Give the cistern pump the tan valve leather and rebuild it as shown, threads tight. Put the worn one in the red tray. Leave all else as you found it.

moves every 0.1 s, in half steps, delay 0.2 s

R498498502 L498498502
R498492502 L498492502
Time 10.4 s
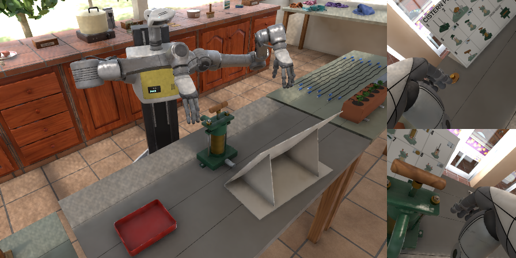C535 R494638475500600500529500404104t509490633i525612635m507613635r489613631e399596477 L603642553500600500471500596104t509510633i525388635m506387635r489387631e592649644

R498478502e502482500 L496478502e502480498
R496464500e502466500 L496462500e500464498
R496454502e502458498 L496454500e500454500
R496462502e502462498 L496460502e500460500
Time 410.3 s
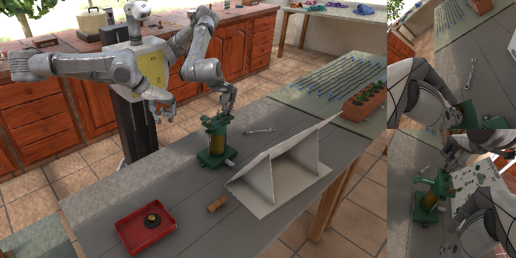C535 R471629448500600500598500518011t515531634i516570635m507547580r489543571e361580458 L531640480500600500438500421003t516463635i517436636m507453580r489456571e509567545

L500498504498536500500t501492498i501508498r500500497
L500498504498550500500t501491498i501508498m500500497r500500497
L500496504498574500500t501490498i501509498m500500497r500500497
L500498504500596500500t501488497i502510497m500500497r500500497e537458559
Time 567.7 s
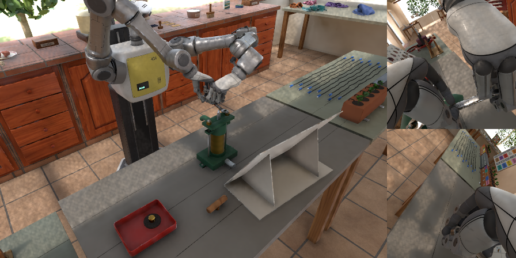C535 R508645513510598485584500555000t518544633i525558634m506557634r489544563e419535503 L519641497475597507579516559001t518462623i519439623m507451568r489453561e564599592

Rt499497501i500503501m500503501r500498509
Rt499497501r500498507 Lt500501500i500498500
Rr500499505 Lt500501500i500498500
Lt499504500i499496500
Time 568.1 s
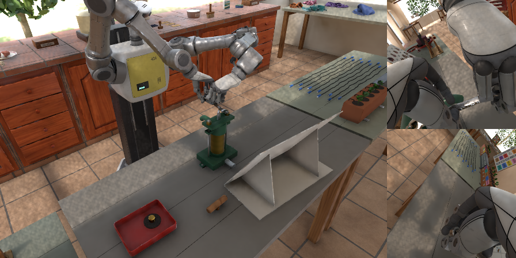C535 R508645513510598485584500555003t517541634i525560635m506560635r489543568e419535503 L519642497475597507579516559003t517463623i519438623m507451568r489453561e564599592

Li499494500m500501505r500502504
Lm500501506r500501506
Rt500501500 Lm500500506r500501506
Lm499500507r500501506
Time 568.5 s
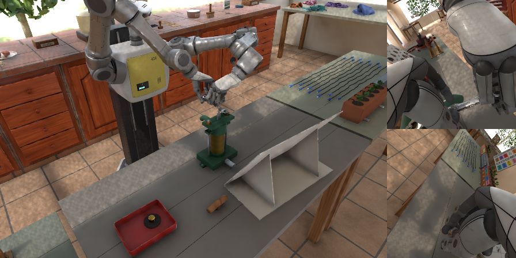C535 R508645513510598485584500555006t517539635i525561636m506561635r489543571e419535503 L519642497475597507579516559008t517467623i518433624m507452570r489455563e564599592

hold
L496498500500500498500m500500502r500501503
L494498500502502494500m500500502r500501502
R496498498 L494498500505504492500m500500502
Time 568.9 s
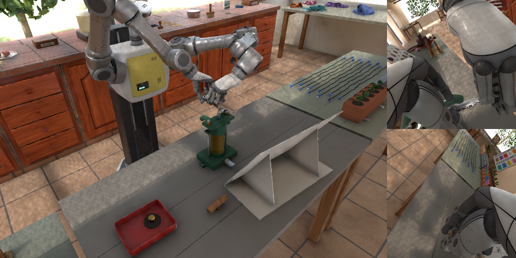C535 R508645513510598485584500555005t517540635i525561636m506561635r489543571e419535503 L519642497475597507579516559010t517467623i518431624m506453578r489456570e564599592

R491498493m501500500 L494496498507506489500
R491498491 L496492498507506489500
R504500500 L496490496505506490500m500500501
R512500505 L498490496505506490500
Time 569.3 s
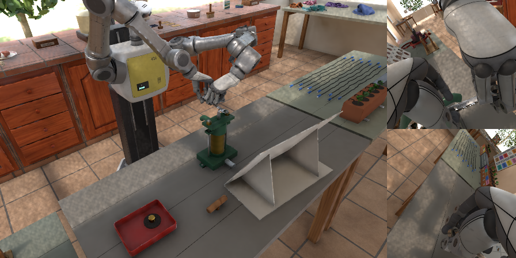C535 R508645512510598485584500555005t517540635i525561636m507561635r489543571e418535502 L518641497481598511582509557010t517467623i518431624m507453579r489457571e563598589

R506498500m499500500 L502494498
R495498490 L504498498
R495498488 L502498494
R502498494 L500498494
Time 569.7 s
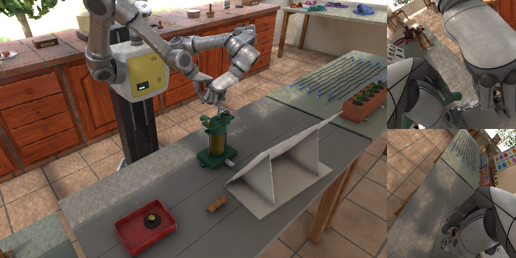C535 R509645512509598485584500555006t517540635i525561636m507561635r489543571e419536501 L519640496487598514584503554009t517467623i518431624m507453580r489457571e561595586

R506498496 L500498498
R504498496
R500498500
R494498504
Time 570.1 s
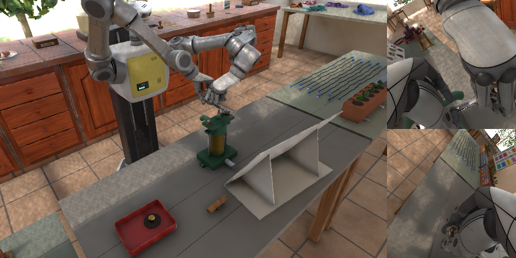C535 R510645510509598485584500555006t517540635i526561636m506561635r489543571e418538498 L520640495487598514584503554009t517467623i518431624m507453580r489457571e561596585

R494500504
Rt500500499i500499499
hold
hold
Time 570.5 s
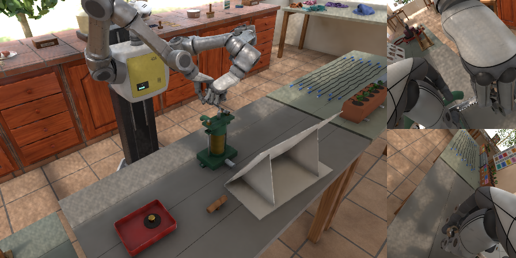C535 R510645511510598485584500555006t517540635i526561636m506561635r489543571e418538498 L520640495487598514584503554009t517467623i518431624m507453580r489457571e561596585

hold
Ri500501501
hold
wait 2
Rt500500501
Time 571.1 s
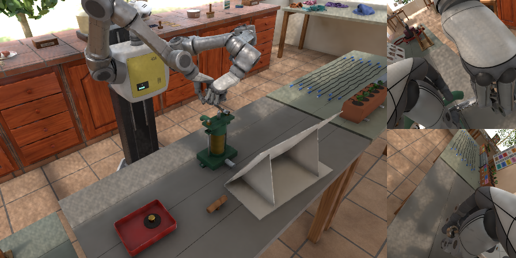C535 R510645511510598485584500555006t517540634i526562636m506561635r489543571e418538498 L520640495487598514584503554009t517467623i518431624m507453580r489457571e561596585

hold
hold
hold
hold
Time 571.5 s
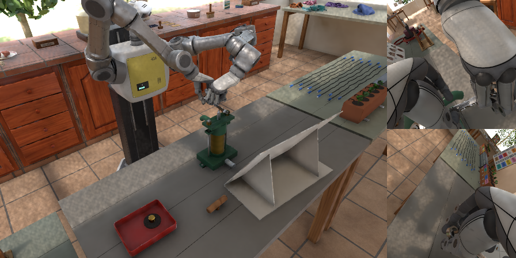C535 R510645511510598485584500555007t517539635i526562636m506561635r489543571e418538498 L520640495487598514584503554009t517467623i518431624m507453580r489457571e561596585

Ri500499500
Ri500499499
Ri500498499
hold
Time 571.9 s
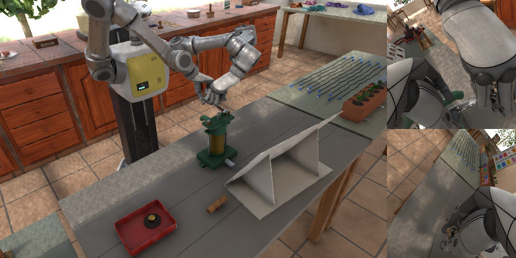C535 R510645511510598485584500555006t517539635i526561635m506561635r489543571e418538498 L520640495487598514584503554009t517467623i518431624m507453580r489457571e561596585

hold
hold
hold
Rt500501499
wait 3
Ri499500500
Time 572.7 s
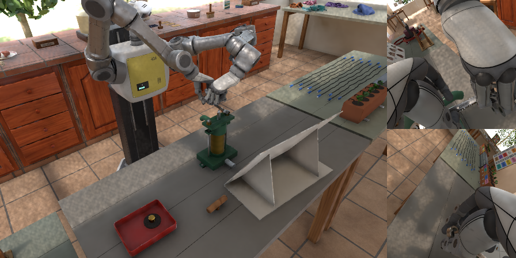C535 R510645511510598485584500555005t517540634i526561635m506561635r489543571e418538498 L520640495487598514584503554009t517467623i518431624m507453580r489457571e561596585

Rt500501500
Ri500501500
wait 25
R502498506 L498498502500502500500
R511498511500502500500 L500498502500506500500
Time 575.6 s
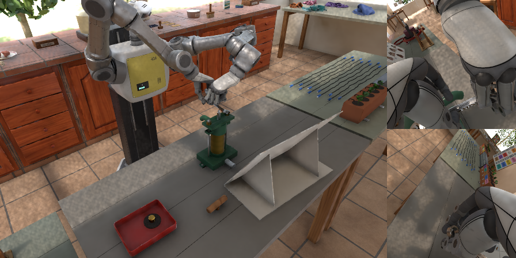C535 R510645511510598485584500555005t517540634i526562635m506561635r489543571e418538498 L520640495487598514584503554009t517467623i518431624m507453580r489457571e561596585

R526498520500508500500 L506498506500516500500
R536498523500510498500 L513498509500526500500e492506479
R527498518500508498500t500500501 L511500509500520500500e495506482
Rt500502500
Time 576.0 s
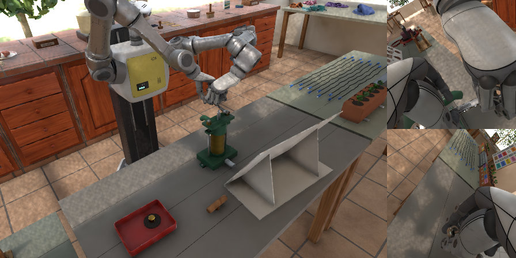C535 R513645512509599485585500553006t517540634i526562635m506561635r489543571e422537502 L520640496487598515587503550009t517467623i518431624m507453580r489457571e561596584

Rt501505499
Rt501507498
Rt501507498
Rt501507498 L498498502
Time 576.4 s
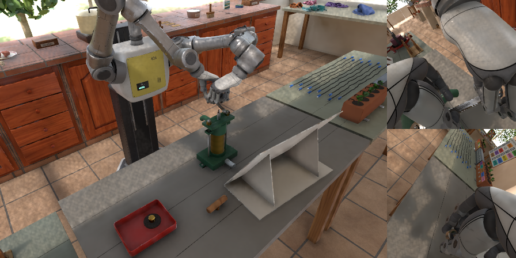C535 R516645514509598485587500550010t516535636i526562635m506561635r489543571e426535508 L522640497489598516591504542009t517467623i518431624m507453580r489457571e560597582

R502498502t501506498 L500498502500504500500
R515498507500506500500t501506498 L506498506500516500500
R529498512500510500500 L513498507500526500500
R539498515498512500500 L517498509500530500500
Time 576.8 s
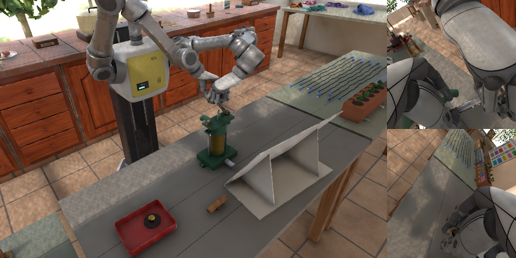C535 R516645514509598485587499550006t517539634i526562635m506561635r489543571e426535508 L522640497489598516591504541009t517467623i518431624m507453580r489457571e560597582

R537498513498510500500t501505499 L515500507500526498500
R523500508500506500500 L508500503500516498500
R506498504
hold
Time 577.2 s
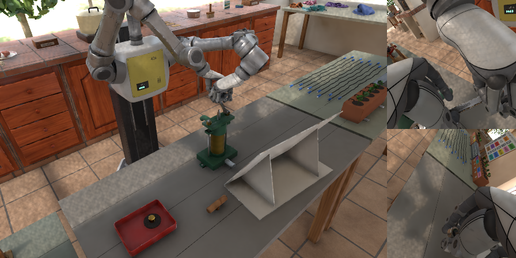C535 R523645516507598484590500543006t517540634i526562635m506561635r489543571e433536516 L526640498492598518597504524009t517467623i518431624m507453580r489457571e559599578

hold
hold
hold
hold
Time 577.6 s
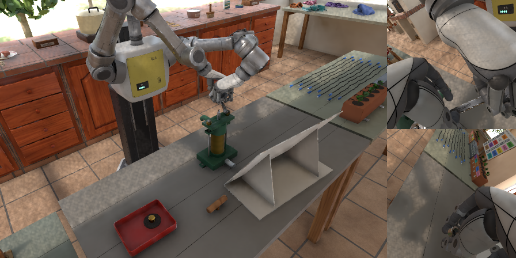C535 R524645517507598484591500542005t517541634i526562635m506561635r489543571e433536517 L526640498493598518598503521009t517467623i518431624m507453580r489457571e558599577

R506498502500504500500t500502500 L502498502500508500500
R512498503500506500500 L506496504500514500500
R510498503 L504498502500512500500
R504498502t500502499
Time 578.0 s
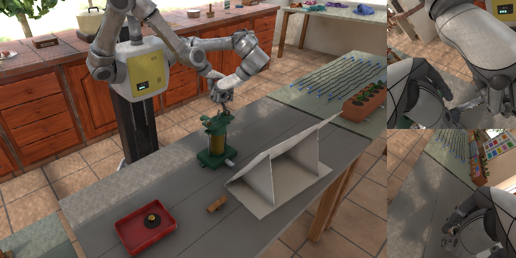C535 R525645517507598484591500541004t517542634i526562635m506561635r489543571e434536518 L527640498493598518598503519009t517467623i518431624m507453580r489457571e558599576

hold
hold
L498498502
hold
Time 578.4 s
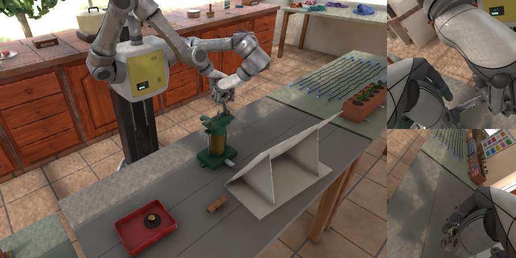C535 R527645517507599484592500540005t517540634i526562635m506561635r489543571e435536519 L527640498494598518599504514009t517467623i518431624m507453580r489457571e557600575

hold
Rt500501500 L496498500
R492498501 L494498500500498500500
R488498499 L494498500500496500500
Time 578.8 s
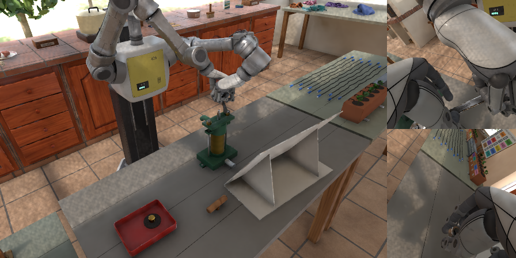C535 R527645517507598484592500540005t517541634i526562635m506561635r489543571e435536519 L528640498494598518599504514009t517467623i518431624m507453580r489457571e558600575

R486498499 L494498500500496500500
R486500499
R486500501t500499500 L496502500
R488498503 L498506502e498498496
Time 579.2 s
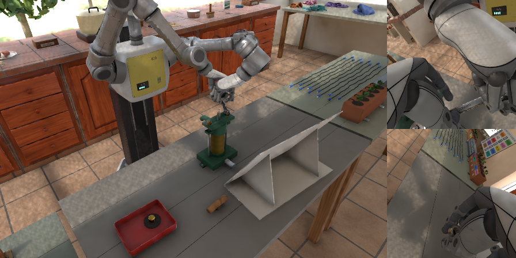C535 R525645517507598484592500540004t517541634i526562635m506561635r489543571e434536519 L527640498493598518599504516009t517467623i518431624m507453580r489457571e558600575

L496510502e498498498
R494498502t500499500 L496510502e500506498
hold
hold
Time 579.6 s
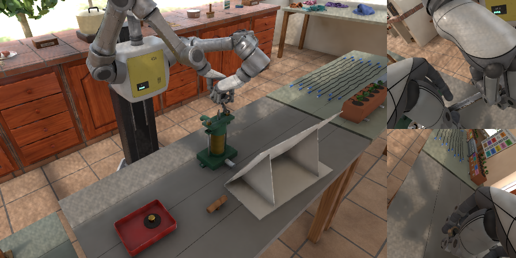C535 R524645517507598484592500540005t517540634i526562635m506561635r489543571e433535520 L527642499493598518599504516009t517467623i518431624m507453580r489457571e558599576

hold
hold
hold
R494498500 L494498500
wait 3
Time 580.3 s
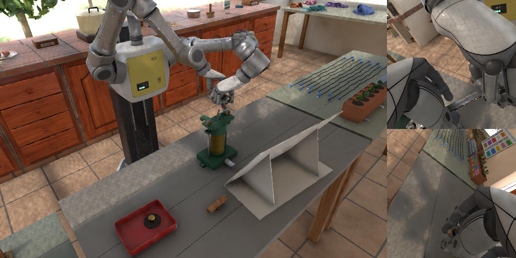C535 R523645517507598484592500540006t517540634i526562635m506562635r489543571e433535521 L527643499493598518599504516009t517467623i518431624m507453580r489457571e558600576

Lt500498500
Lt501495500i500504500
Lt501494500i500505500
Lt501494500i501505500
Lt501494500i501505500
Lt500499499i500505500
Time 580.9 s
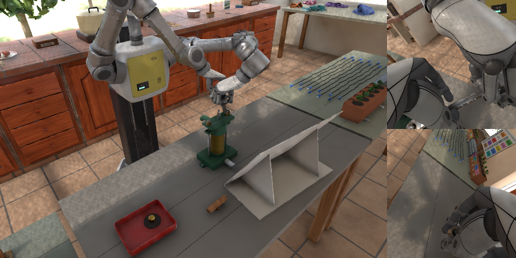C535 R523645517507598484592500540006t517540634i526562635m506561635r489543571e433535521 L527643499493598518599504516004t517464623i518433624m507453580r489457571e558600576

Rt500501500 Li500505500
Lt501495499i500502499
Lt501492498i501504497m500500498r500500498
Lm500500496r500500497
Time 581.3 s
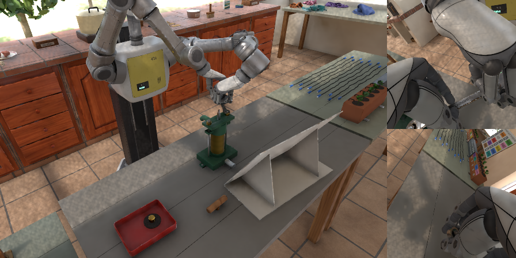C535 R523645517507598484592500540007t517539634i526562635m506562636r489543571e433535521 L527643499493598518599504516000t518462622i519438625m507453580r489457571e558600576

Rt500502500 Lr500500497
Rm501499500 Lt501493498i501505498m500500497r500500497
Lt501492497i501506497m500500497r500500497
Rt501503499 Lt501491497m500500497r500500497
Rm500499499
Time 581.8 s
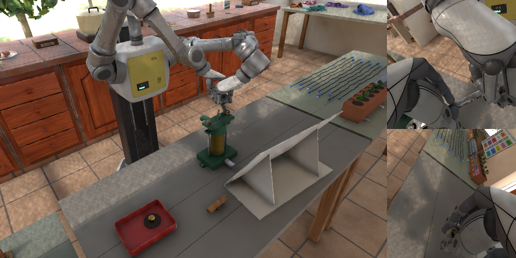C535 R523645517507598484592500540007t517539635i526562635m507562636r489543571e433535521 L527643499493598518599504516000t518460623i519438624m507453576r489457568e558600576

Lt501492497m500500497r500499497
hold
Rt501503499m499499499 Lt501492497m500500497r500499497
Lt501492497m500500497r500499498
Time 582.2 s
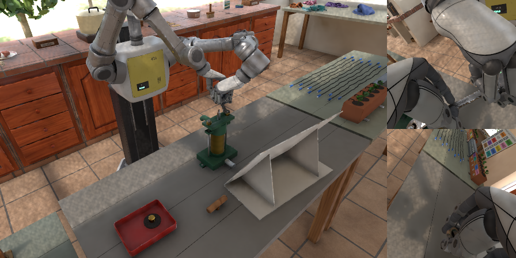C535 R523645517507598484592500540006t517539635i526562635m507562635r489543571e433535521 L527643499493598518599504516000t518460623i519438624m507453572r489456564e558600576

hold
Rt500498499i500504500m500503499 L498498500499500508500t501492497m500499498r500499499
Rt499495499i500506500m500507500 L500498502498500520500
Rt499494499m500508500 L500496502496500522500t501492497m500499499r499499499
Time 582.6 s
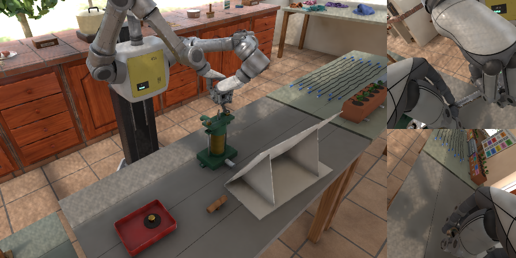C535 R523645517507598484592500540006t517539634i526562635m506561635r489543571e433535521 L527642499493598518599504516000t518460623i519438624m507453569r489455561e558600576

Rt499495500m500504501 L498496502
R494498502500498500500t500498501 L494494502500498502500t500494498
R488498505 L490492505500496500500t500496499i501504498m500500501r500500501
R490498507m500499500 L492494507500498500500t500497499m500500503r501501502
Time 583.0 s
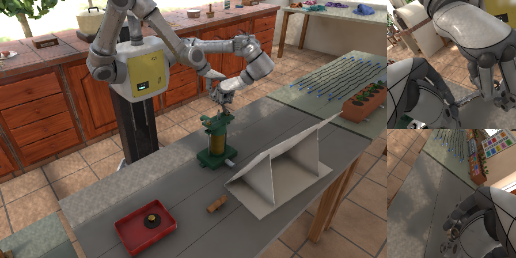C535 R523645517507598484592500540019t516533633i526568635m507569635r489543571e433535521 L527642499482597516597516516000t518459622i519437624m507452568r489454560e559604577

R499498510500502500500 L499496510500504500500m500501504r501501503
R501498510 L497498510r500501503
R493500509 L493498509500500500500m500501502
R487500507500498498500 L491498509500496500500
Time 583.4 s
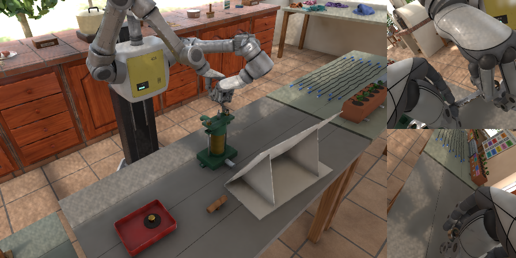C535 R523645519507599484592500540019t516533634i526568635m507568635r489543571e433534522 L526641500482597516598516515000t518460623i519437624m507452571r489455563e560604578

R489498509 L491496511500498500500
R495498510500500500500 L493496509t500496499i500504498m500500501
L496496504t500495499i500505498m500499500
Lt500495498m500499499r500500499
